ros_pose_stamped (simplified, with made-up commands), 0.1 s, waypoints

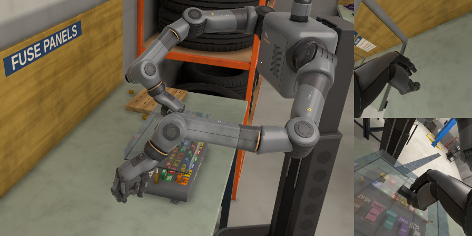R 494 72 176, 1 -2 -100, -91 42 -2, 13, tips 17 32 123, 25 61 125, 6 61 124, -14 43 56. L 668 437 168, -1 1 -100, -98 -17 1, 30, tips 17 -24 124, 26 -70 125, 6 -70 124, -13 -40 67. Base. Camera 739 1327 872, -18 -87 -46, -98 18 5
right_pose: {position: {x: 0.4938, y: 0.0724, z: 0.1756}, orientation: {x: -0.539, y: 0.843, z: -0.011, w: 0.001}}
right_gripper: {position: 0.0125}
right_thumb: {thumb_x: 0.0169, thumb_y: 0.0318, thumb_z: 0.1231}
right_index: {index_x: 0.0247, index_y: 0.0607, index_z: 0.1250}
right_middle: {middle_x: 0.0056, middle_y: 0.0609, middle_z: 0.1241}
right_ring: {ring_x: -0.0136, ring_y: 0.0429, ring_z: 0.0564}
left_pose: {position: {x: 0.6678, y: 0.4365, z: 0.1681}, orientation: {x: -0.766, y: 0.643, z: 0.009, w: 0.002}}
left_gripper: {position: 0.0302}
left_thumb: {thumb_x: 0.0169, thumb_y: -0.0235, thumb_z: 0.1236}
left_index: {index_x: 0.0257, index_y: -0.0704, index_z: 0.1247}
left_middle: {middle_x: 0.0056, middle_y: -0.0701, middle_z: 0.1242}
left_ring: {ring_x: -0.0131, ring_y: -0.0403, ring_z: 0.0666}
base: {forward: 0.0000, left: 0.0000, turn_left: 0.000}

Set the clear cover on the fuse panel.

right_pose: {position: {x: 0.4948, y: 0.0728, z: 0.1575}, orientation: {x: -0.539, y: 0.842, z: -0.010, w: 0.003}}
right_gripper: {position: 0.0013}
right_thumb: {thumb_x: 0.0241, thumb_y: 0.0717, thumb_z: 0.1021}
right_index: {index_x: 0.0227, index_y: 0.0381, index_z: 0.1149}
right_middle: {middle_x: 0.0056, middle_y: 0.0425, middle_z: 0.1142}
right_ring: {ring_x: -0.0135, ring_y: 0.0430, ring_z: 0.0564}
left_pose: {position: {x: 0.6675, y: 0.4367, z: 0.1680}, orientation: {x: -0.764, y: 0.646, z: 0.008, w: 0.003}}
left_gripper: {position: 0.0307}
left_thumb: {thumb_x: 0.0170, thumb_y: -0.0232, thumb_z: 0.1236}
left_index: {index_x: 0.0254, index_y: -0.0706, index_z: 0.1248}
left_middle: {middle_x: 0.0056, middle_y: -0.0703, middle_z: 0.1243}
left_ring: {ring_x: -0.0131, ring_y: -0.0403, ring_z: 0.0667}
base: {forward: 0.0000, left: 0.0000, turn_left: 0.001}
